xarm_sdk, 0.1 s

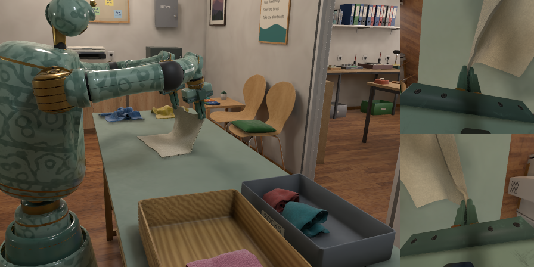R 605 31 147, 23 7 -97, 96 15 24, 3. L 569 284 137, 24 4 -97, -96 -16 -24, 3. Base. Camera 148 -1268 469, 32 91 -28, 95 -32 2
right.set_servo_cartesian([604.8, 31.2, 147.2, 166.2, -1.7, 99.4])
right.set_gripper_position(20)
left.set_servo_cartesian([569.4, 283.6, 136.8, -165.8, 0.2, -80.5])
left.set_gripper_position(21)
base.move(0.0, 0.0, 0.0)

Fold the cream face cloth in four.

right.set_servo_cartesian([604.8, 30.1, 128.6, 166.3, -1.6, 99.5])
right.set_gripper_position(3)
left.set_servo_cartesian([572.9, 284.5, 122.1, -165.9, 0.2, -80.3])
left.set_gripper_position(4)
base.move(0.0, -0.2, 0.0)
